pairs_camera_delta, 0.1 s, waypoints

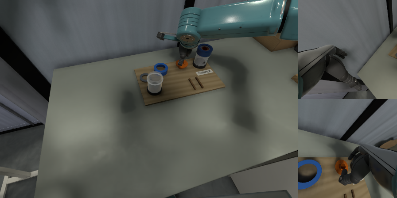R 147 -169 596, 0 58 82, 46 -72 51, 23, tips 16 20 107, 17 74 107, 6 44 74. L -280 -267 209, 0 57 82, 7 82 -57, 96, tips 15 12 123, 21 -106 124, 4 -106 125. Camera 1281, 0 -58 -82

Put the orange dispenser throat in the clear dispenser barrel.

R: position x=+0 y=+4 z=+6 rotation rx=+0.0 ry=+0.0 rz=+0.1 grip=-7 thumb thumb_x=+1 thumb_y=+5 thumb_z=-1 index index_x=+0 index_y=-5 index_z=+0 middle middle_x=+0 middle_y=+0 middle_z=+0 | L: position x=+0 y=+0 z=+0
